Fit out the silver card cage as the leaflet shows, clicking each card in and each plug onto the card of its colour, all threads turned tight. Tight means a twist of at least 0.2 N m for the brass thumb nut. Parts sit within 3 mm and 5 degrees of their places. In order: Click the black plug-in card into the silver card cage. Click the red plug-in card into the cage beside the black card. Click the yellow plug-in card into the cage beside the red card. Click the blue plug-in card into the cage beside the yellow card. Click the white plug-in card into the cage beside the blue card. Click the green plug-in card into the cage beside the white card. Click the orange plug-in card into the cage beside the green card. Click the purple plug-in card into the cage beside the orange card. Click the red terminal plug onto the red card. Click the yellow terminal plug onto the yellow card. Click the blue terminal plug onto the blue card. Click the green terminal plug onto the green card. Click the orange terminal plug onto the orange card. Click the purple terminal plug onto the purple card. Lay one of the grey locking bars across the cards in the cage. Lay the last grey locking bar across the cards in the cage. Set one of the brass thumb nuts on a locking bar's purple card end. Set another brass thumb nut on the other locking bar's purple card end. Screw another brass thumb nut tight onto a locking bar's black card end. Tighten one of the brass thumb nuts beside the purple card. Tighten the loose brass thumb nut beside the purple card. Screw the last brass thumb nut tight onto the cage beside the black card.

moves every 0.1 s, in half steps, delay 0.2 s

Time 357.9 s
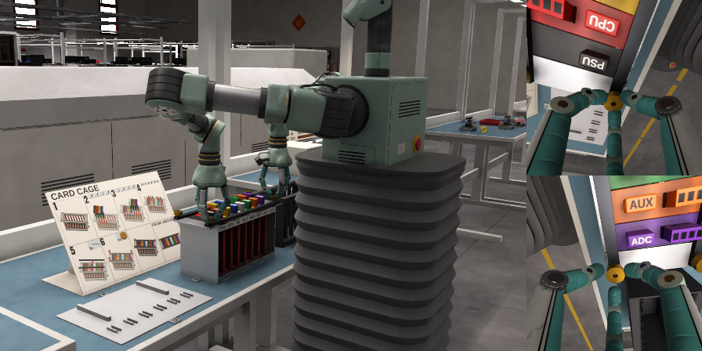C511 R517602700500600500450500587029t500478646i520511647m481512646e563516746 L470604631500600499600500501019t500517646i515491646m485492646e454513570

R504504499500366500500 L503496503500638500500
R504508499501366498500 L505496504500638500500
R502508501500372500500 L505496504502632501500
R502506501500408500500 L505496504502594501500
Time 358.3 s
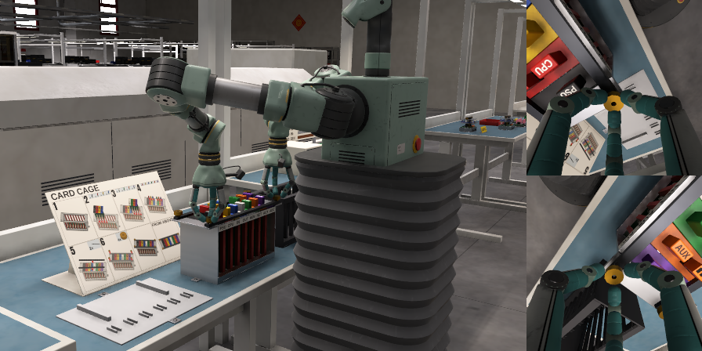C511 R517603700500600500400500508029t500478646i520511647m481512646e561511744 L470604631501600500556499417019t500517646i515491646m485492646e454508573

R504500501500454500500
L505496504500514500500
hold
hold
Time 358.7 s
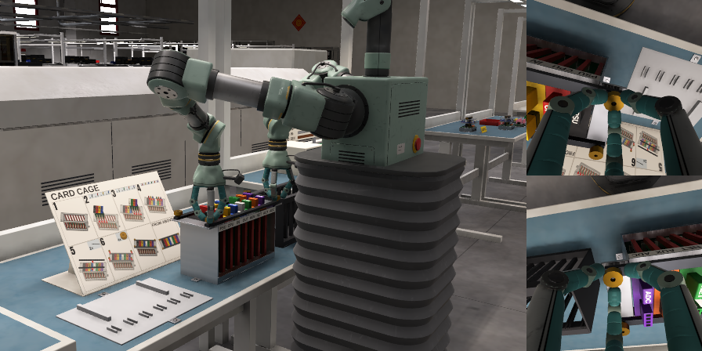C511 R517604700500600500405500468029t500478646i520511647m481512646e560509743 L470604631500600500517500402019t500517646i516491646m485492646e455506574

hold
hold
hold
R504500501
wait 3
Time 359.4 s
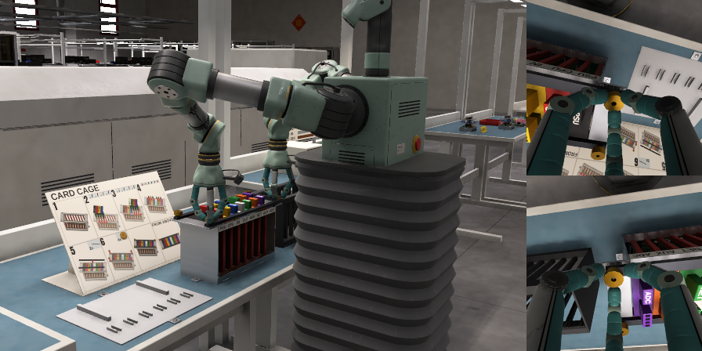C511 R517604700500600500405500468029t500478646i520511647m481512646e560509743 L470604631500600500517500401019t500517646i516491646m485492646e455506574

R503498503500502500500t500502500i497499500m502498500 L505496504500496500500t501488494i487510492m515505492
R503496503498506501500t500504500i496498500m504497500 L505494504500486500500t500495498i495504497m506502497
R504496501498514501500i496498500 L506488502500444500500t500501500i501500500m499500500
R504498501500524500500t500504500i496497500m504498500 L506482502500400500500t500502500i501499500m498499500e498508491
R504498499500560500500t500499500i499499500m501500500 L506484502500370500500t500502499i502498500m497498500e497514489
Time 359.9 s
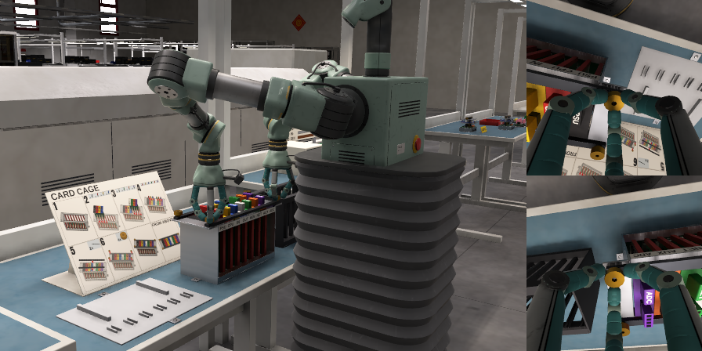C511 R517604700500600500404500470024t500480646i517510647m483510647e561510744 L470604631500600500522500402020t500519647i516492646m485491646e455506574

R502498499500596500500t500505498i492496496m508496496 L504490501500362500500t500501499e496522491
R502498499500622500500t500509495i486493492m513492492 L502498499500360500500t500502500m497498500e495530488
R502498501500630500500t500508496i487494493m512492493 L502498499500360500500
R502498501500632500500t500508497i486494493m513491493 L502498499500360500500i501499500
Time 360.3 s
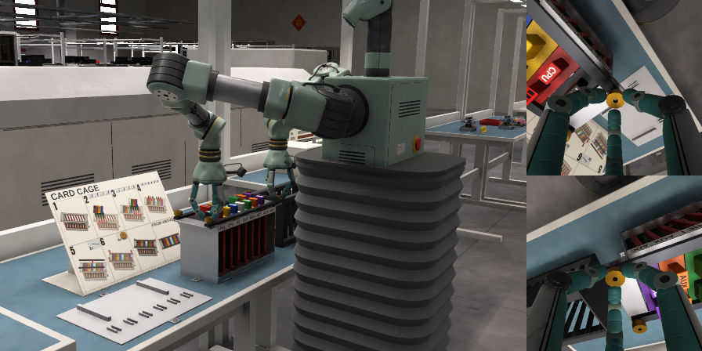C511 R517604700500600500401500513021t500482646i517508647m484510647e561513745 L470602631500600500585500447026t500521646i518490646m482490646e454509572

R504498501500632500500t500509496i484494492m514491492 L504498499500362500500t500501500
R504496501500632500500t500511495i482494491m516490491 L502498499500362500500
R504498501500632500500t500512494i480493490m517489490 L502496499500362500500i501499500
R504498501500632500500 L502496499500362500500i501499501
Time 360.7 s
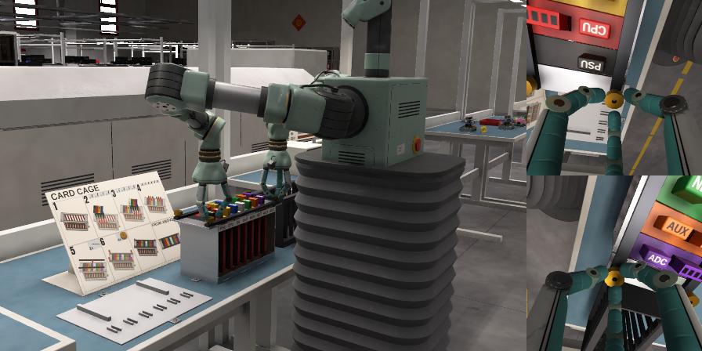C511 R517604700500600500443500582019t500483645i517506646m485510646e563519746 L470602631500600500594500533029t500522646i519489646m480489646e454515569

R504498501500632500500 L504498499500362500500
R504498501500632500500i480494490 L504498501500360500500e498526493
R504498501500632500500 L504498501500360500500
R504496499500632500500 L502496501500362500500
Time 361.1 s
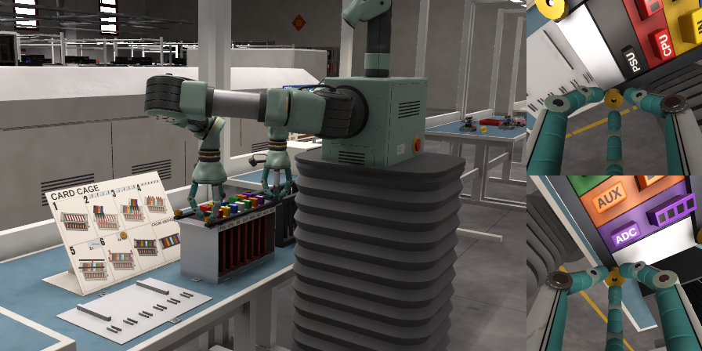C511 R517604700500600500534500594019t500483645i516506646m485510646e565526748 L470602631501600500524500597030t500523646i520488647m480489646e453521566

R504498499500632500500 L502498499500362500500
R504498499500632500500 L502498499500362500500
R504498499500632500500 L504498499498362499500
R504498499500632500500 L504498499498362499500
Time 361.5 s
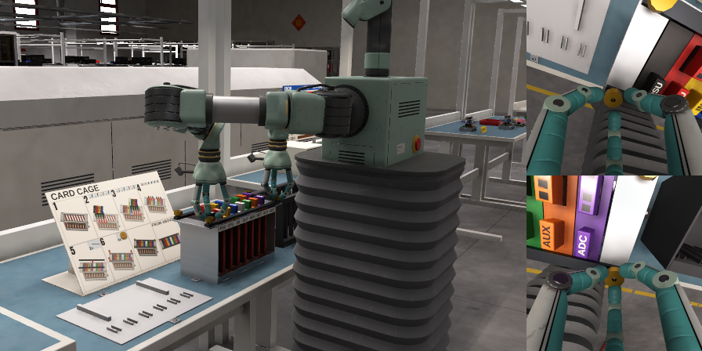C511 R517604700500600500593500537019t500483645i516506646m485509646e567532748 L470602631500600500440500580030t500523646i520488647m480489646e453526564

R504498499500632500500t500513494i480495490m517489490 L502498499500360500500
R504498499500632500500 L502498499500360500500
R504498499500632500500 L502498499500362500500e502530499
R504498499500632500500 L502498499498362499500
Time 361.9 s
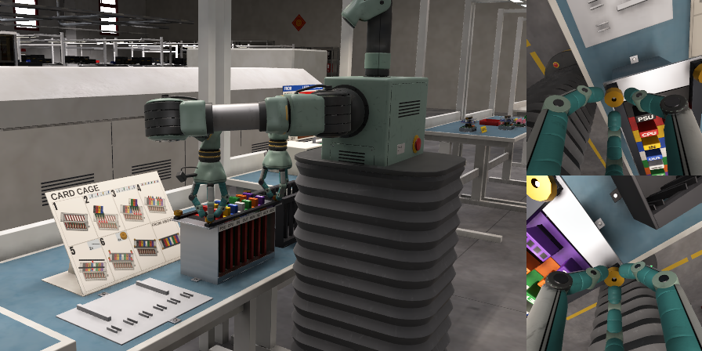C511 R517604700499600500594500465018t500483645i516506646m485509646e569540748 L470602631501600500401501515030t500523646i520488647m480489646e454533563

R504498499498632499500 L502498499498362499500
R502498499498630499500 L502500499500362500500
R502498499500630500500 L502504501499362502500
R502498499500632500500 L502508499500362500500
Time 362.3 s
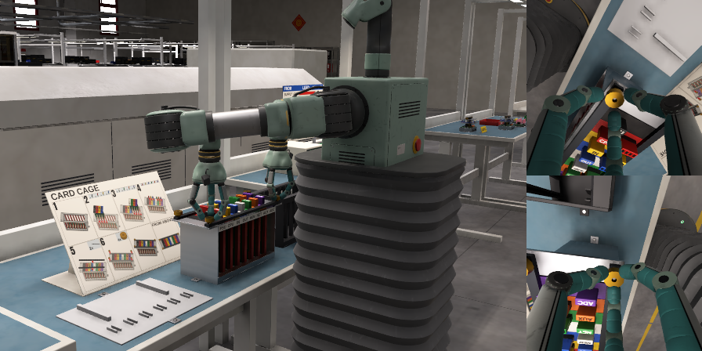C511 R517604700500600500536500407018t500483645i515507646m484509646e570548747 L470602631501600500426501433030t500523646i520488647m480489646e454539562

R502498499500624500500 L502508499500368500500
R502498499500586500500 L502506499500410500500
L502502501500458500500
R502498499500510500500 L502498501500490500500
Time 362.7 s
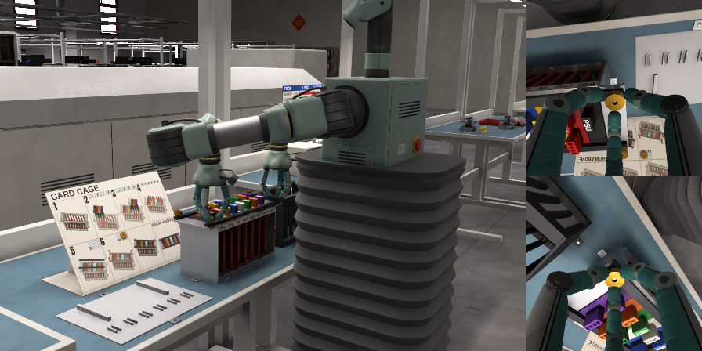C511 R517605700500600500458500409018t500484645i515507646m484509646e571554745 L470604631501600500502500400030t500523646i520488647m480489646e456547562

hold
Rt500512494i482494490m519490489
hold
hold
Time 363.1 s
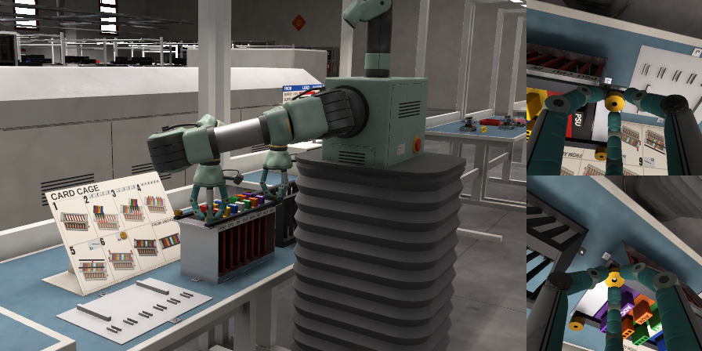C511 R517605700500600500450500414018t500484645i515507646m484510646e571555745 L470604631501600500512500401030t500523646i520488647m480489646e456547562

hold
R501498498
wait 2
R501498498500496500500t500506497i491497496m510495495 L502498499500502500500t500496501i495503500m504502501
R501500498500486500500t500501500i499500500m501500500 L502498499500506500500
R501494498500448500500t500499500i501501500m499501500 L502498499500512500500t500495500i495503500m504502500
R501486498500406500500t500498500i502501500m498502500 L502498499500524500500i495503500m501501500
R501486498500378500500t500498500i502501500m498502500 L502498499500562500500t500499499i495503499
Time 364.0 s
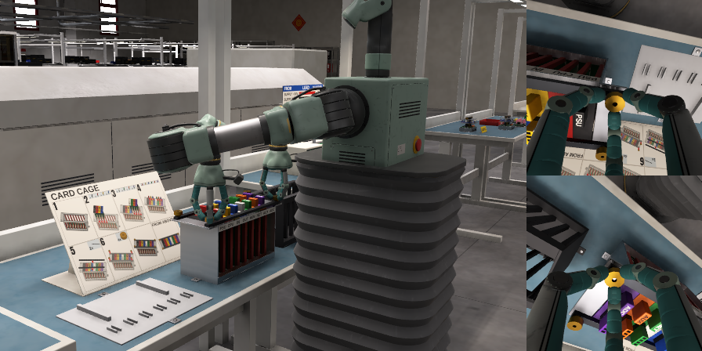C511 R517605700500600500455500411020t500482646i516508646m483509647e570554745 L470604631501600500509500400024t500520647i517490647m482490647e456547562

R502490499500368500500 L502498499500602500500t500493497i493504496m509505496
R504496499500368500500i502501500 L502498499499628502500t500489495i489508493m515508493
R502498499500368500500t500498500i502502500 L501498498500634500500t500487494i487510491m517509491e492458506
R502498499500368500500 L502496501500636500500t500488495i488509493m514508493
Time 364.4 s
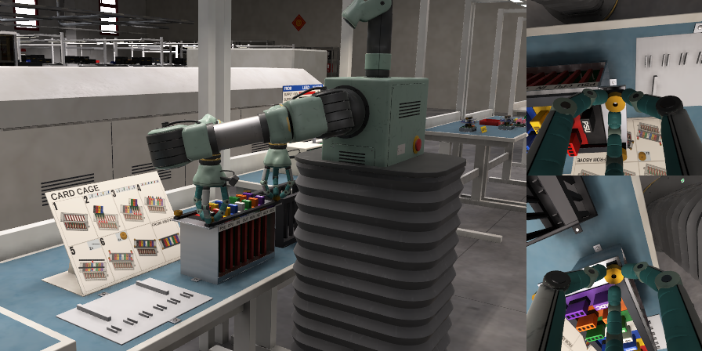C511 R517603700500600500529500404025t500480646i518509646m481511647e569545747 L470604631501600500465500406021t500519647i514490647m483491647e455543562

R502498501500366500500 L500496500500638500500t500487494i487510492m515509491
R502496501499366502500t500498501 L502496501500638500500t500485493i485511490m517510490
R502496501499368502500 L502496501500638500500t500484492i483512489m518511489
R502498501500368500500m499500500 L502496501500636500500i483513489
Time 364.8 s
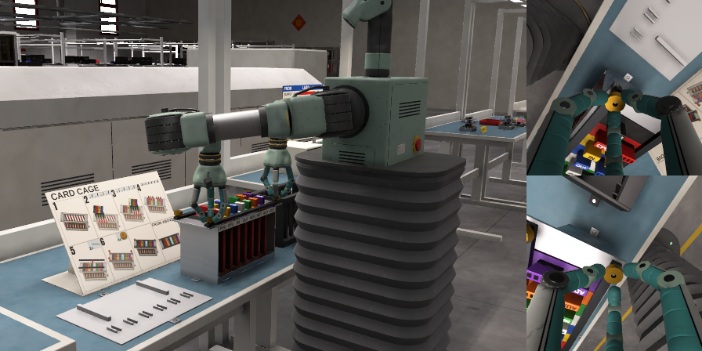C511 R517603700500600500591500458028t500478646i520511646m481512647e568537748 L470605631500600499406500466019t500518646i514491646m485491646e454536563

R502498499500368500500 L502496501502638501500t500485493i485512490m516510490
R502502499500366500500 L501496502502638501500t500484493i483513489m517512490e497460512
R502504499500366500500i500501500 L503496503500638500500
R502508501500366500500 L503496503500636500500
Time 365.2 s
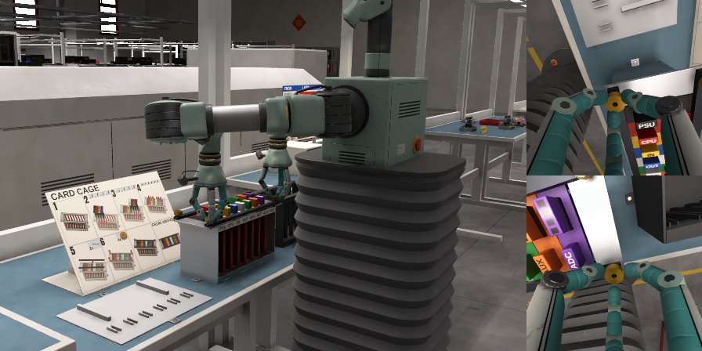C511 R517603700500600500591500540030t500477647i520511646m480512647e566530748 L470605631500600500414500551019t500518646i514491646m485491646e453529564

R502508501499376502500 L503496503500638500500m517512489
R504504501499416502500 L503496503500638500500
R504500501500460500500 L506496502500638500500
R504498501 L506496502500638500500
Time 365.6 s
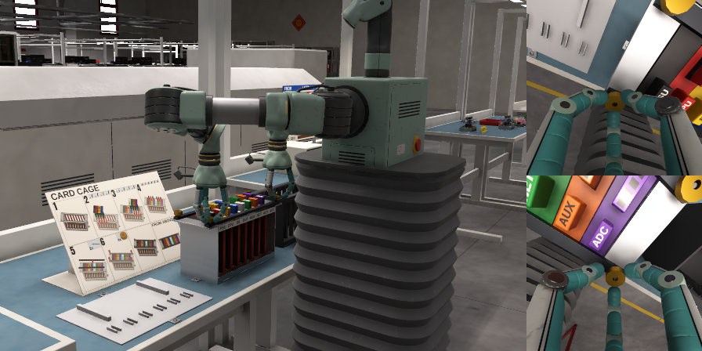C511 R517605700500600500533500594030t500477647i520512646m480512647e565525747 L470605631500600500484500599019t500518647i514491646m485491646e453523567

R504498501500498500500 L506496502500638500500
L506496502500638500500
L506496502500636500500i484514488m517513489
L506496502500636500500e503468519
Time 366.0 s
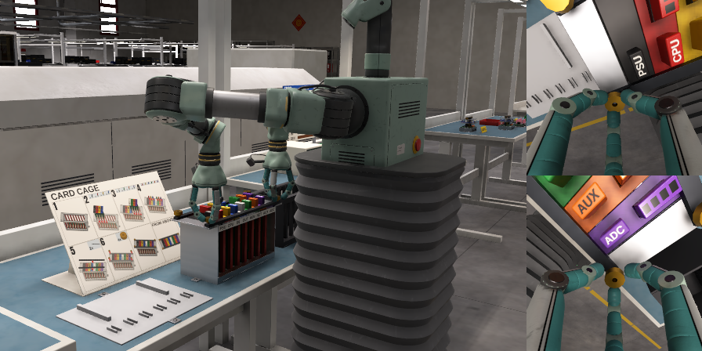C511 R517605700500600500523500597030t500477647i520512646m480512647e565525747 L470605631500600500573500568019t500518647i514491646m485491646e453517569

R502498499 L506496502500638500500
L506496502500638500500
L506496500500638500500
L506496500500638500500
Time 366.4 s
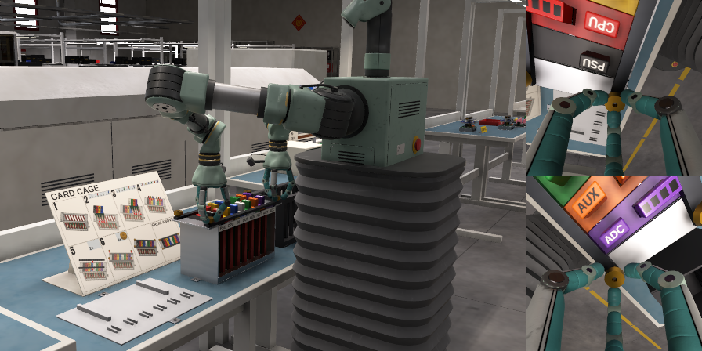C511 R517605700500600500523500597030t500477647i520512646m480512647e565525747 L470605631500600500599500487019t500518647i514491646m485491646e454512571

L506496500500638500500
L504496499500638500500i485515489
L504496499500628500500
L504496499499588502500
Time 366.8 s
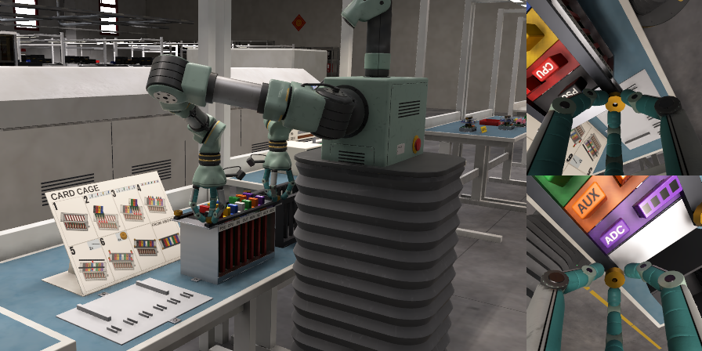C511 R517605700500600500524500597030t500477647i520512646m480512647e565525747 L470605631500600500562500422019t500518647i514491646m485491646e455507574

L504496499499542502500t500486493i488513491m514511491
Lt500488494i490511493m511509493
hold
hold
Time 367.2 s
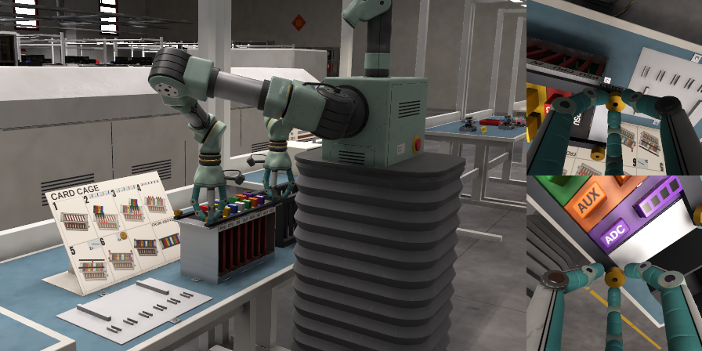C511 R517605700500600500523500597030t500477647i520512646m480512647e565525747 L470605631500600500517500401019t500518647i514492646m484491646e455505576

R502496501498504499500t500505500i496498500m505497500 L502498499500498500500t500493497i495506497m506505497
R500496500499508498500 L502498499500488500500t500499500i499500500m501500500
R500496500499512498500t500506500i496497500 L502492499500448500500t500501500i501499500m499499500
R500498500500524500500t500501500i496497500m505497500 L502486499500406500500t500503500i502499500m498499500e495524482
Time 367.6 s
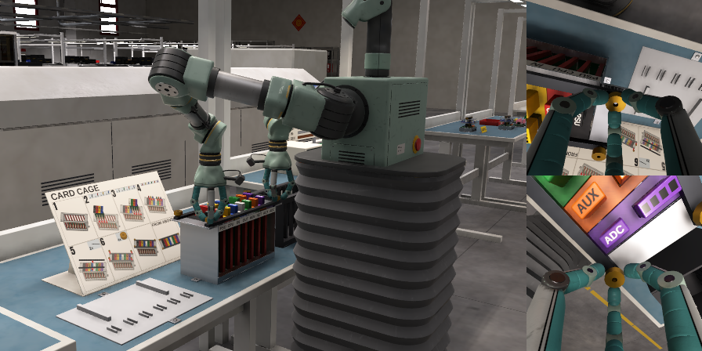C511 R517605700501600499527501596023t500480647i517510647m483510647e565525747 L470605631500600500522500402021t500519647i515491647m484490647e455505576

R502498501502558501500t500506498i495496498m507496497 L502486499500380500500t500504499i503498499m497499499e493534475
R502498499502596501500t500515492i483490490m519489488 L502492499500372500500e493534479
R502498499501620498500t500524487i473486481m528483479 L502496499500370500500i503499500
R502498499500628500500t500525485i470486478m530481476 L501498498500370500500
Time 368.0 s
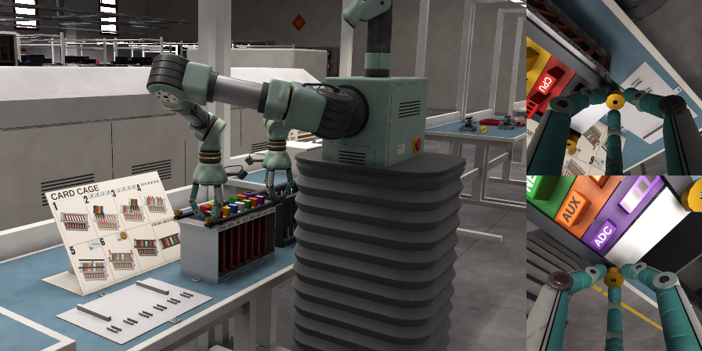C511 R517605700501600500564500577019t500483646i516507646m486510647e565527748 L470603631500600499582500443028t500523646i517489646m481489646e454510572

R502496499500628500500m528480477 L502498499500370500500t500499500
R502496499502628501500t500523486i470488479 L502498499500370500500i502499500
R502496499502628499500m528479477 L502498499500370500500
R502496499502630499500 L502498499500370500500
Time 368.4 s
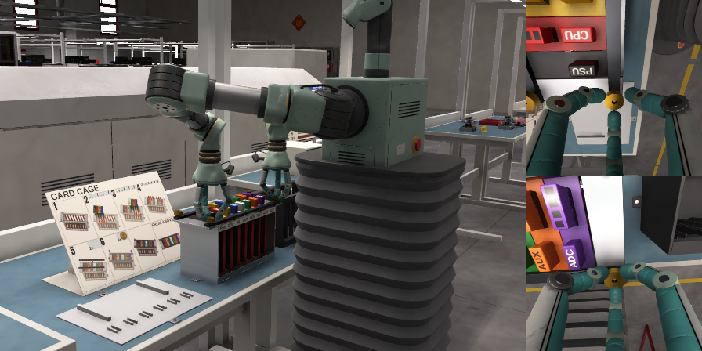C511 R517605700501600499599500516018t500484646i516506645m486510646e567534748 L470603631501600499599499512029t500523646i519489646m481489646e454515569

R502496499501630498500 L502498499499370502500
R502496499500628500500i469490479m527478477 L502496499499370502500
R502496499500614500500 L502496499499370502500
R502496499502600501500t500522487i467493479m525474477 L502498499502370501500
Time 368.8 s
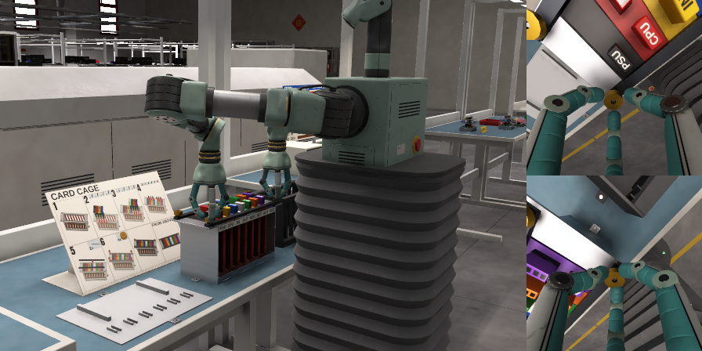C511 R517605700501600499579499439018t500484645i517504645m488513646e568541748 L470603631500600499558500582030t500523646i520488646m481489646e453520567

R502496499502582499500i466495479m524473478 L502498499502370501500
R503494497501570498500i465496479m523471477 L502498499500370500500
R503494497500558500500 L502498499500370500500e501528498
R501496498500548500500 L502498499500370500500
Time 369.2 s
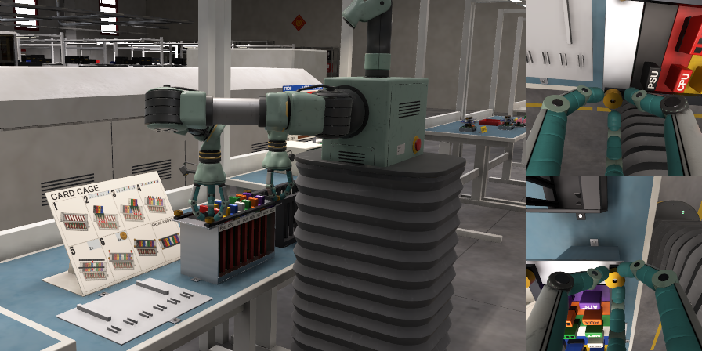C511 R517605700501600499530499405017t500484645i516505645m487511646e569546747 L470603631500600500469500595030t500523646i520488646m481489646e453527565

R501496498500540500500i467495479m525474477 L502502499500372500500
R499496498500536500500 L501506498500372500500e501524502
R499496498502532501500i467496479m525473476 L501508498500370500500
R499496498502528501500 L501508498500378500500
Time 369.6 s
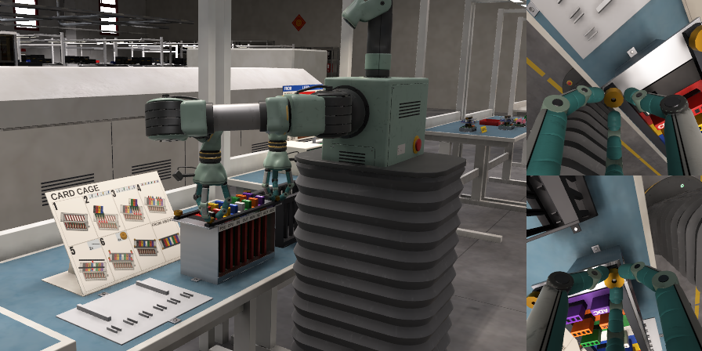C511 R517605700501600499505499400018t500484645i515506645m486511646e570549747 L470604631500600500409500541030t500523646i520488646m481489646e453532564

R499496498500518500500 L502506499500416500500
Ri466497479m524472476 L502502499500460500500
hold
hold
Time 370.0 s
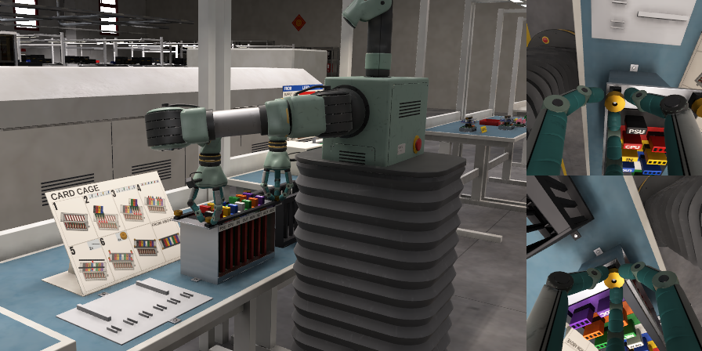C511 R517605700501600499494499400018t500484645i515506645m486511646e570550746 L470605631500600500400500495030t500523646i520488646m481489646e454536563

hold
R500496500t500512494i488491493m515486490 Lt500496500i497502500m503502500
Rt500501500i515494507m499502501
Rt500497501i524501512m497514504 Lt500496500m503502500
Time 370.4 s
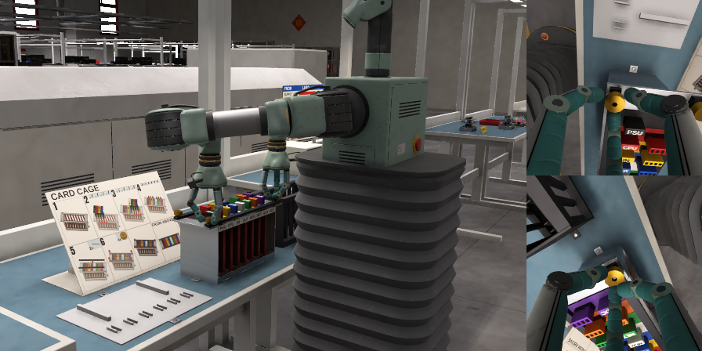C511 R516605701500600499494500400011t500485645i491509634m487497642e569550746 L470605631501600500400501495029t500522646i520489646m481489646e454536563

Rt500494501i522504510m494516505 Li501499500m504502500
Rt500495500i519506508m495510502 L503496497t500501500i501499500
Rt500494500i520508508m495506501 Lm504502500
Rt500495500i522508508m495503500 Lt500494498i493504498m506503497
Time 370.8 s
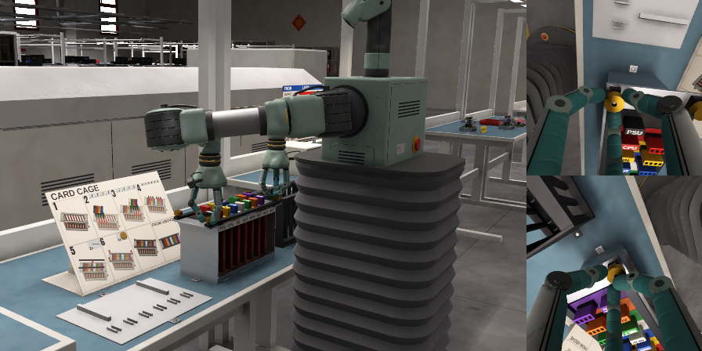C511 R516604700500600499494499400015t500480646i504506639m484510646e569549746 L470605631500600500400500495025t500520647i519489646m484491647e454536563

Rt500496501i525509509 Lt500485494i483510492m516509491
Ri527509510m498500500 Lt500487494i485509492m514508491
Ri528510510 Lt500487494i486508493m515509491
R511492497i529511509 Lt500485493i484510491m518511489
